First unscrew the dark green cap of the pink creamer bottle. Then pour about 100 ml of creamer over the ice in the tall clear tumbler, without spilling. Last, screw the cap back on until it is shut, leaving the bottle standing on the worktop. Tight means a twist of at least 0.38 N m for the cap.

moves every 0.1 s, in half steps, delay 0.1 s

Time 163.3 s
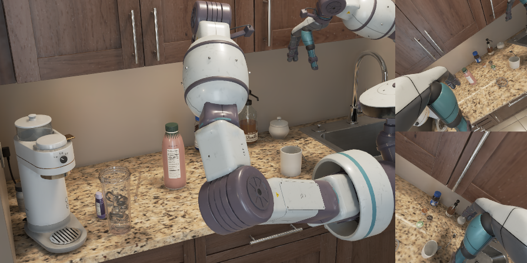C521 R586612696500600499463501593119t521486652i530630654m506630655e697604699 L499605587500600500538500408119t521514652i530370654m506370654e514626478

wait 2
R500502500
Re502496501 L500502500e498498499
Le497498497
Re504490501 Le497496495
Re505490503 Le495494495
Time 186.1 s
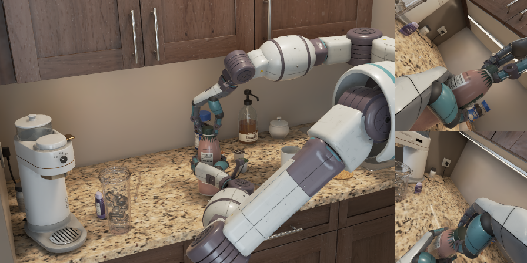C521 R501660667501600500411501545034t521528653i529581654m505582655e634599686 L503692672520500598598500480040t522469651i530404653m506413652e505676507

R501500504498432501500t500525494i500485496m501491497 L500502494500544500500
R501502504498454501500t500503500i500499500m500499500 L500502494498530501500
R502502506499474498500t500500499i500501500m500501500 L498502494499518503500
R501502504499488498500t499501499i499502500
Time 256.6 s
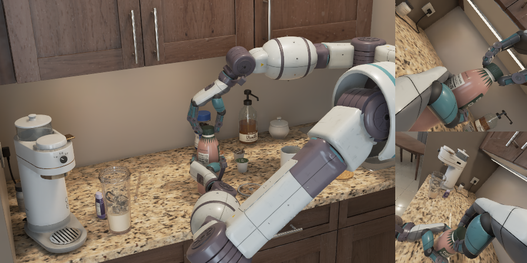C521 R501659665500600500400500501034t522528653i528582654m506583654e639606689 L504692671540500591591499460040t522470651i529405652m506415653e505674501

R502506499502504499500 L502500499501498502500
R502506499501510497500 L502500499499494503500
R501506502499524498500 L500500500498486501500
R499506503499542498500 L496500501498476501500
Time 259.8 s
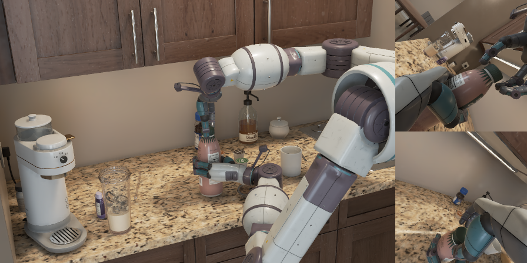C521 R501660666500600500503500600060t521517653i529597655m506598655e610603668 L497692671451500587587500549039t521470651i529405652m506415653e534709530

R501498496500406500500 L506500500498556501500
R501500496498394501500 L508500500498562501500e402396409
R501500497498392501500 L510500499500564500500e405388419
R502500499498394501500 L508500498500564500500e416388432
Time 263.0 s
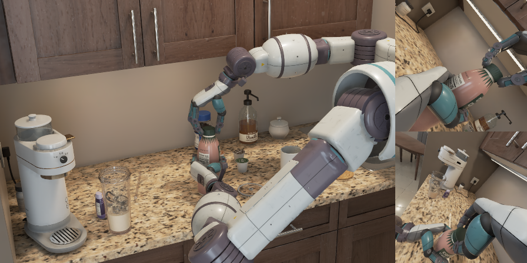C521 R501660665499600500400499501034t521525653i530579655m506579655e639601689 L504692671540499592592500460039t522470651i530405652m506415652e506675501

hold
Rt504545484i500471488m501484493
Rt504545485
hold
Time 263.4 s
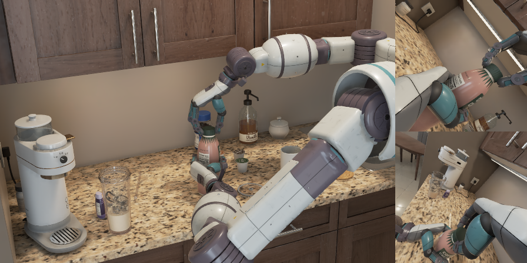C521 R501660665499600500400499501034t521525653i530579655m506579655e639601689 L504692671540499591591500460039t522470651i530405652m506415652e506675501

hold
hold
hold
hold
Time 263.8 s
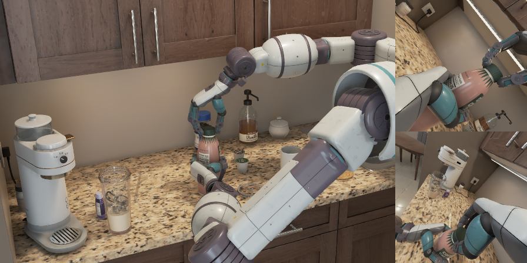C521 R501660665499600500400499501034t521525653i531579655m506579655e639601689 L504692671540499592592500460039t522470651i530405652m506415652e506675501

hold
hold
hold
hold
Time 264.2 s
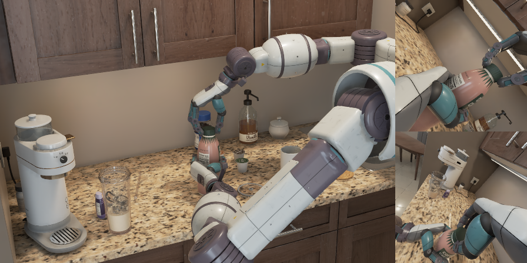C521 R501660665499600500400499501034t521525653i531579655m506579655e639601689 L504692671540499592592500460039t522470651i530405652m506415652e506675501

hold
hold
R500502500499510498500 L498500501498492501500
R500502500499524498500 L498500501498482501500
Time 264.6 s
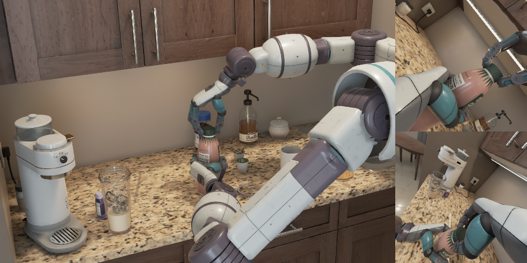C521 R501660665499600500400499502034t521525653i531579655m506579655e639601689 L504692671540499592592500460039t522470651i530405652m506415652e506675501

R498502501500548500500e490498495 L496498499498464501500
R498502501502570499500t506545485m500484494e480506490 L492498502498448501500
R498504501502586499500e465524482 L492500502497436499500
R497504503503594501500 L491500505497430499500
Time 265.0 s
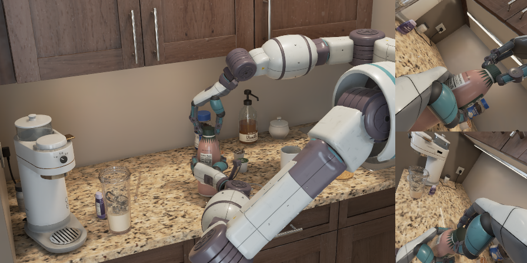C521 R501660665500600499408501538034t520525653i531579655m506580655e637600688 L502692671513500599599500487039t521470651i530405652m506415652e506677505

R497504503503594501500 L490500503499428498500
R497502505503590501500e434490456 L490500503500430500500
R499504503502578499500 L492500502500440500500
R499502504504562499500t508544485m501484493 L495500504499452498500
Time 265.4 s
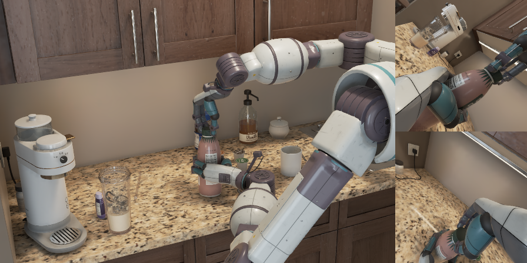C521 R501660666500600498448501585034t519526653i531579655m505580655e626600681 L498692671466501594594500534039t521470651i530405652m506415652e523699519

R501502502506542500500 L496498501499466498500
R501502502504528501500 L496498501499478498500
Rt516544486m501481492
L496500499500494500500
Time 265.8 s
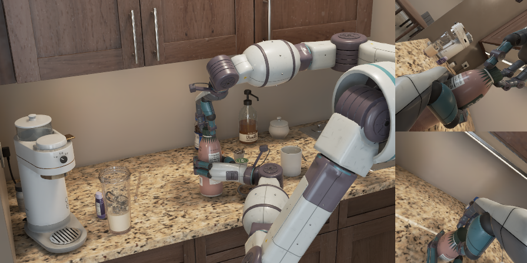C521 R501660666500600499472501596033t512527652i531578655m506582656e619600676 L498692671448501586586500552039t521470651i530405652m506415652e534709530

R500502500502504499500t519544485m501480491
hold
Rt520544485
hold
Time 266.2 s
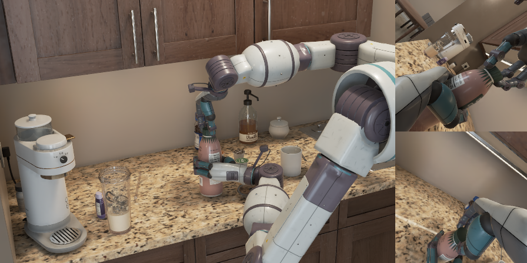C521 R501660666500600499472501596033t513526652i532578655m507582655e618600675 L497692671448500585585501552039t521470651i530405652m506415652e534709531

Rt521544485 L498498501
hold
R501502502503504501500
Rt521545484m500481492
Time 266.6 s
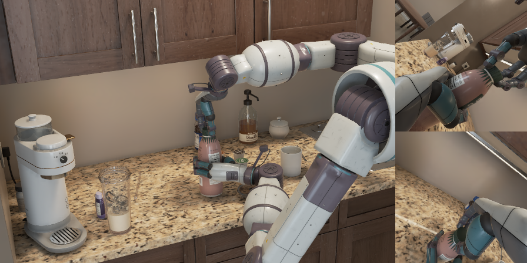C521 R501660666501600499472501596033t515526653i532578655m507582655e618600675 L497692671448500586586500552039t521470651i530405652m506415652e534709531

Lt507462489
hold
hold
hold
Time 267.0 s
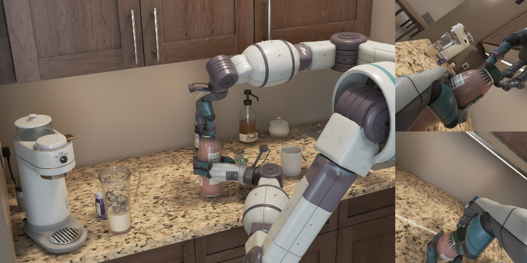C521 R501660666500600499472501596034t516526653i532578655m506581655e618600675 L497692671448500586586500552039t521470651i530405652m506415652e534709531

Rt521545484
hold
hold
hold
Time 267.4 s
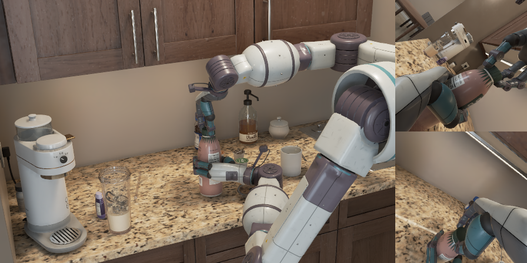C521 R501660666500600499472501596034t518526653i532579655m506581655e619600675 L497692671449500586586500551039t521470651i530405652m506415652e534709531

hold
Rt520545483i497471487
R500502500503508501500
R500502500503514501500
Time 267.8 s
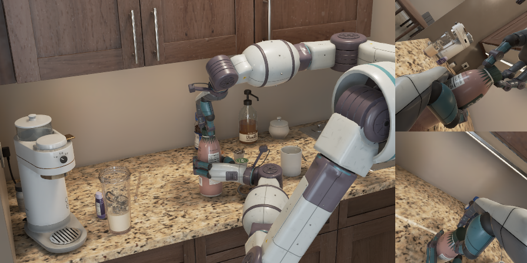C521 R501660666500600499472501596034t521526653i528580655m506580655e619600675 L497692671449500586586500551039t521470651i530405652m506415652e534709530

R500500500503518501500i502471489m501484493
R500500500502522499500
R501500502502522499500 L499498498497492499500
Ri498471488m501483493
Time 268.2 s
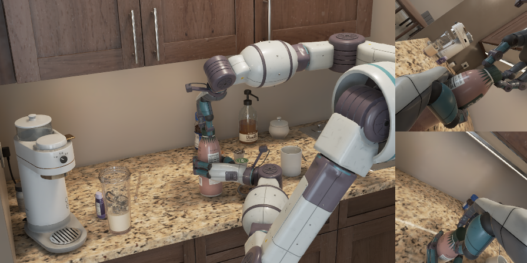C521 R501660666500600499480501598034t520526653i531579655m506580655e617600674 L497692671449500586586500551039t521470651i530405652m506415652e534709530

L500500500497492499500
hold
Rt508542485 L500500500
Rt497533488m501484493
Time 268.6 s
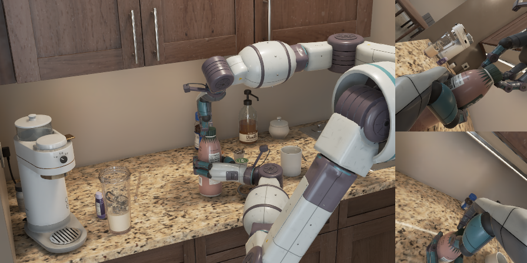C521 R501661667500600500484500599004t542547647i529568652m506574653e616600673 L497692671447499585585501553039t521470651i531406652m506414652e535709531

Rt486514496i500482493m501488497
R502498493
Rt487515495i498481492m500488496
Rt485519492i494478490m500487495
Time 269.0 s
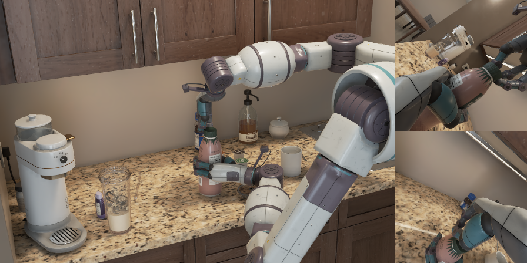C521 R501660667500600500486500599000t543556645i536564652m507567652e615600673 L497692670446498584584500554039t522470651i530406652m506414652e536710531

R502500493500500500500t485521492i493478490m500487495
Rt486520491i496476489m501487495
Rt488521491i499474488m501487495 L497500505
Rt488522490i499473487m501487494
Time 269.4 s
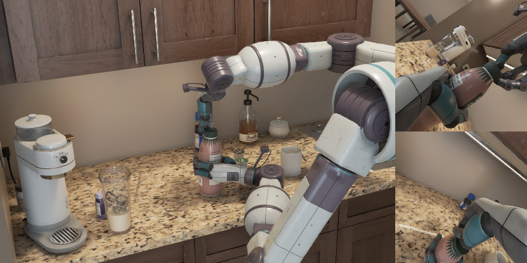C521 R501660667500600501486499599000t540558646i529563653m506563653e615600673 L497692670446497584584500554039t523470651i530406652m506414652e536710531

Rm501487494
Rt489524488i500472486m502487494
Ri500471486
Rt489524488m502488494
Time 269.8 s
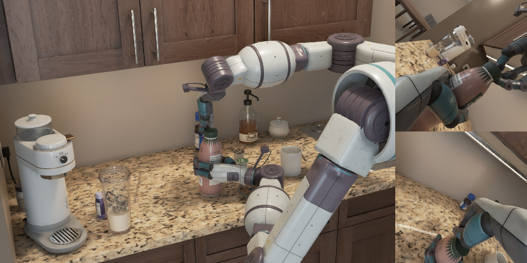C521 R501660667500600501486499599000t539558647i528563654m506560653e615600673 L497692670446497584584499554039t523470651i530406652m506414652e536710531

hold
Rt489525487i499471485m500487493
Rt489526487i499470485
hold
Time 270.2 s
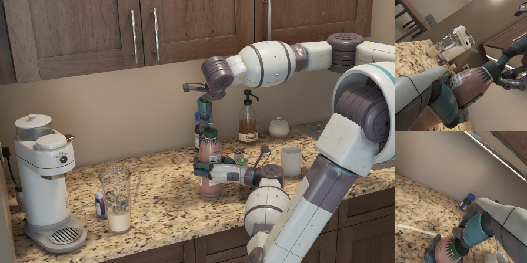C521 R501660668500600501486499599000t540557648i529563655m507560653e615600673 L497692670447497584584499553039t523470651i530406652m506414652e536710531

hold
Rt489528486i498469484m501487494
hold
hold
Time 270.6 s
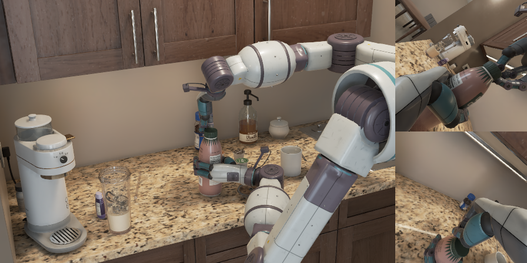C521 R501660668500600501486499599000t540557648i529563655m507559653e615600673 L497692670447497584585499553039t523470651i530406652m506414652e536710531

hold
hold
Rt488524488i498472486m500489494
Rt487517491i498477489m500492495
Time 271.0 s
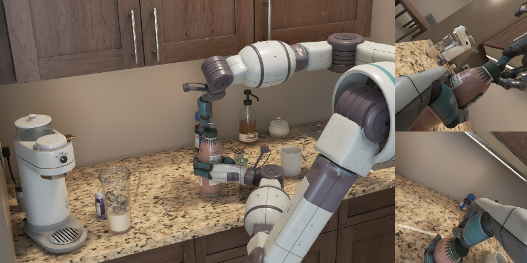C521 R501660668500600501486499599000t540557649i529563655m507558653e615600673 L497692670447497584585499553039t523470651i530406652m506414652e536710531

Rt486511495i499482493m499494497
Rt485504497i497487495m499496498
Rt486514494i497481492m500492496
Rt490528485i500471485m501487492
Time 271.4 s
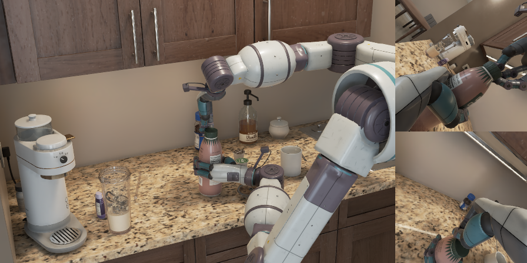C521 R501660668500600501486499599000t538555648i527562655m506559654e615600673 L498692670446497584584500554039t523470651i530406652m506414652e536710531

Rt490530485 Lt503462488m500510496
Ri491474486
Ri495472485
Rt488529485i497470484
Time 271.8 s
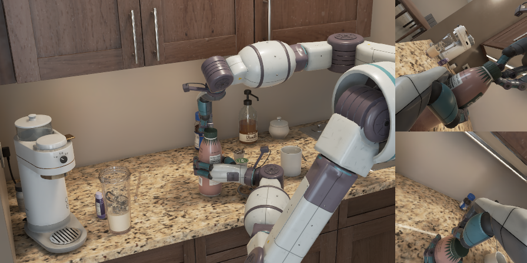C521 R501660668500600501486499599000t541556648i531562655m508558653e615600673 L497692670446497584584499554039t523469651i530406652m507414652e536710531

Rt488529485
hold
hold
hold
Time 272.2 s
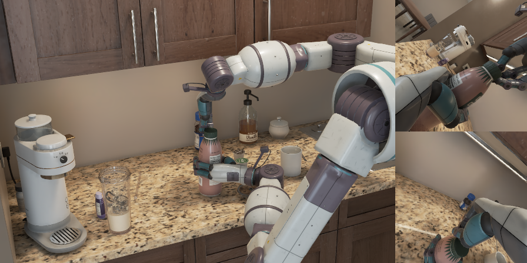C521 R501660668500600501486499599000t540556648i529562655m508558653e615600673 L497692670446497584584499554039t523470651i530406652m507414652e536710531

hold
hold
hold
hold
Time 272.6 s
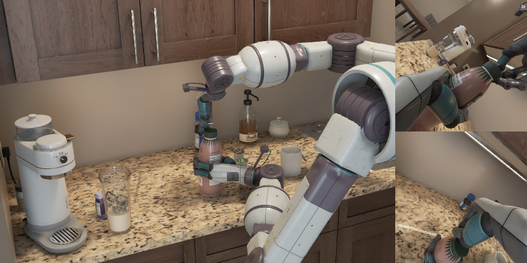C521 R501660668500600501486499599000t540556648i529562655m508558653e615600673 L497692670446497584584499553039t523470651i530406652m507414652e536710531

hold
hold
hold
hold
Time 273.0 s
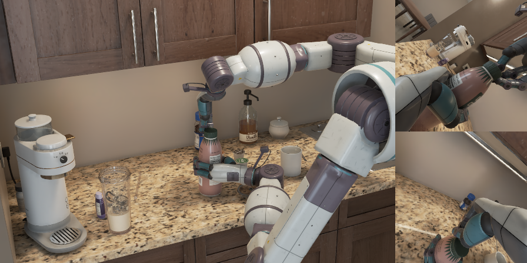C521 R501660668500600501486499599000t540556648i529562655m508558653e615600673 L497692670447497584584499553039t523470651i530406652m507414652e536710531

hold
Lt502463489
hold
R499500490t491525488i499473486m500490494
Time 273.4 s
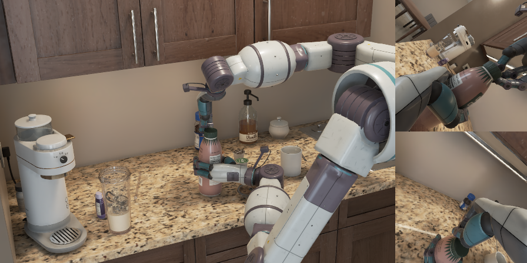C521 R501660668500600501486499599000t540556648i529562655m508558653e615600673 L497692670447497584584499553039t523470651i530406652m507414652e536710531

R496496493t489510497i500488494m499500498
R494488494t486491503i501509500m497513501
R492478494t484483505i500511500m496516502
R495470497i500510500m498514501
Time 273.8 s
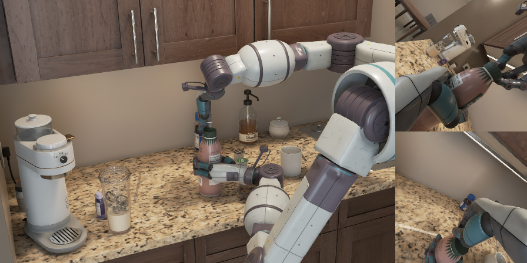C521 R500659668500600500486500599000t538556649i530568655m507568654e615600672 L497692670446498584584499554039t522470651i530406652m506414652e536710531

R497468499t488484504m499508500
R502466499t487489502i500502500m500501500
R503468497t486487501i500504500m500502500
R505472496t496492500i500507500m500505500e503492501
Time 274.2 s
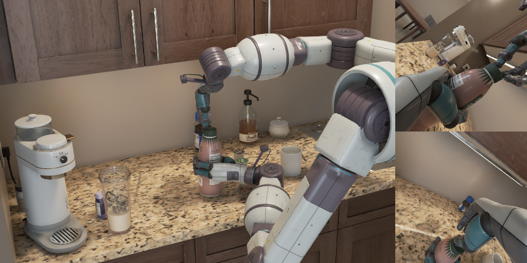C521 R499652668500600500486500599017t521539653i530575655m506577655e614596671 L497692671446500584584500554039t520470651i530406652m506415652e536710532

R505480494t502492500i500510500m500509500
R505488496t503492500i500511500m500510500
Rt502491500i500511500m500511500
Rt501490500i500511500m500511500
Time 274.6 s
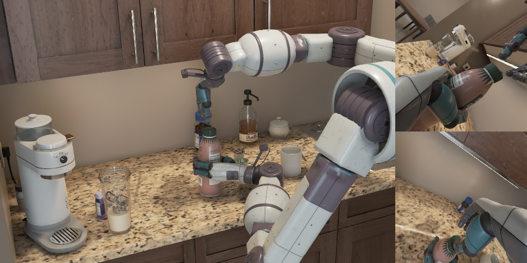C521 R500649667500600500486500599039t521528653i530587655m506587654e615595672 L497692671446500584584500554039t520470651i530406652m506415652e536710532

Rt501489500i500511500m500511500 Lt506462489
Rt500489500i500510500m500511500
Ri500507500m500507500
hold
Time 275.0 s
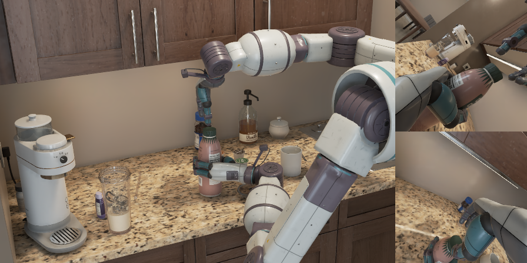C521 R500649667500600500486500599065t521515653i530601655m506601655e615594672 L497692671446500584584500554039t520470651i530406652m506415652e536710532

hold
hold
hold
hold
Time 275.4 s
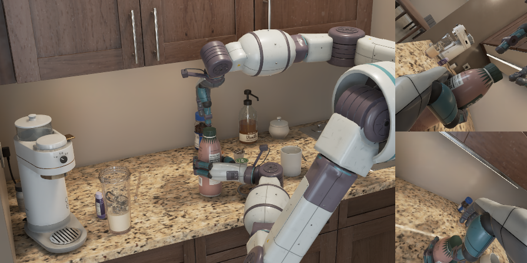C521 R500649667500600500486500599070t521513653i530603655m506603655e615594672 L497692671446500584584500554039t520470651i530406652m506415652e536710532

R500500500
Lt507462489
hold
hold
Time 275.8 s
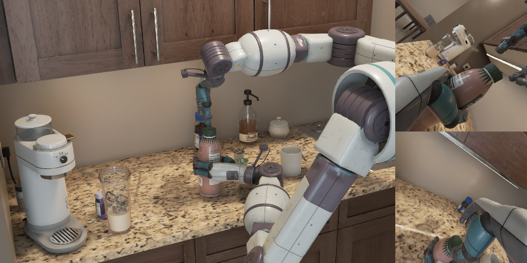C521 R500649667500600500486500599070t521513653i530603655m506603655e615595672 L497692671446501584584500554039t521470651i530406652m506415652e536710532

hold
hold
hold
hold
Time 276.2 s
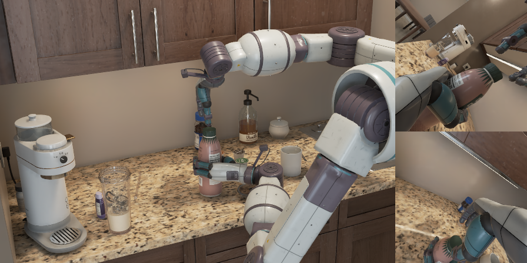C521 R500649667500600500486500599070t521513653i530603655m506603655e615595672 L497692671446500584584500554039t521470651i530406652m506415652e536710532

hold
hold
hold
hold
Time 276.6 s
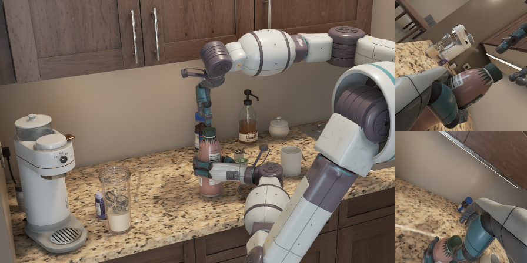C521 R500649667500600500486500599070t521513653i530603655m506603655e615594672 L497692671446500584584500554039t521470651i530406652m506415652e536710532

hold
hold
hold
R501504497500496500500t500503500i500498500m500498500
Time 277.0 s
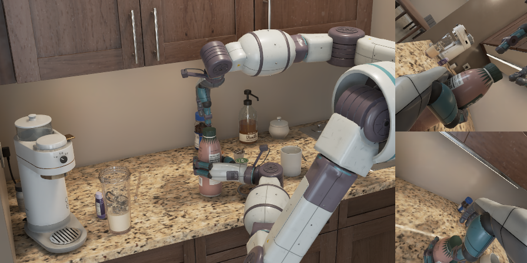C521 R500649667500600500486500599070t521513653i530603655m506603655e615594672 L497692671446500584584500554039t521470651i530406652m506415652e536710532

R503508495500490500500i500499500m500499500
R506516492500480500500t501510500i500495500m500498500
R509524489500474500500t500501500i500499500
R510530491500476500500t500502500i500498500m500498500
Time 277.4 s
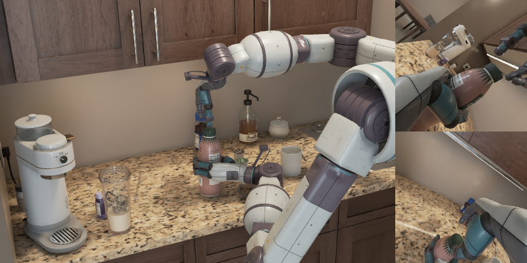C521 R501651666500600500476500597061t522519653i530600655m506602655e617595673 L497692671446500584584500554039t521470651i530406652m506415652e536710532

R506534494500480500500t500497500m500498500
R501534496498486501500t500498500
R499532498498492501500
R500522500500494500500
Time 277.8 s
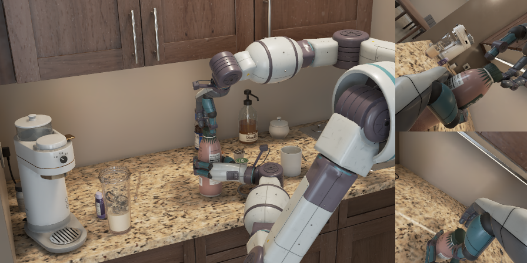C521 R501658664500600500464500593062t522517653i530599655m506600655e621598677 L497692671446500584584500554039t521470651i530406652m506415652e536710532

R502512499
R502506499 Lt507462488
hold
R500500500
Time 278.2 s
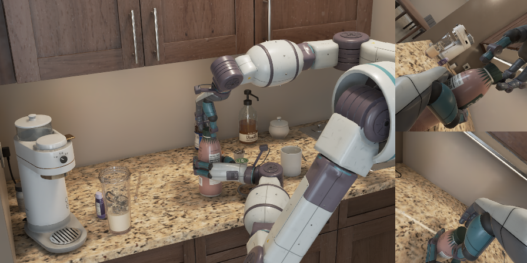C521 R502661664500600500462500593062t521517653i530599655m506600655e621600677 L497692671446500584584500554039t522470651i530406652m506415652e536710532

Rt500502500i500498500m500498500
Rt500505500i500495500m500495500
Ri500495500m500495500
Rt500504500i500495500m500495500
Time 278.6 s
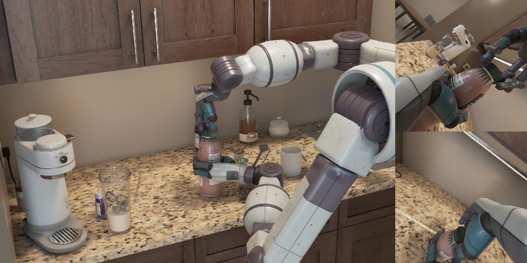C521 R502660665500600500462500593056t522520653i530596655m506596655e621600677 L497693671446500584584500554039t522470651i530406652m506415652e536710532

Rt500504500i500494500m500495500
Rt500504500i500494500m500495500
Rt500504500i500494500m500495500
Rt500504500i500494500m500495500
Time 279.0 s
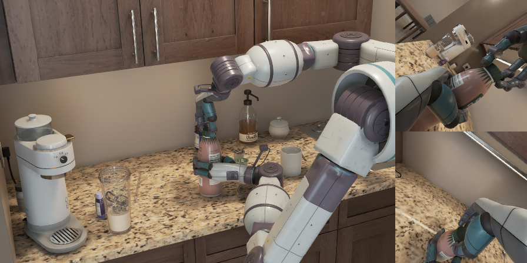C521 R502660665500600500462500593045t522524653i530589655m506590655e621600677 L497693671446500584584500554039t522470651i530406652m506415652e536710532

Rt500504500i500494500m500495500
Rt500499500i500494500m500495500
Ri500499500m500495500
Rt500509498i500494498m500498499
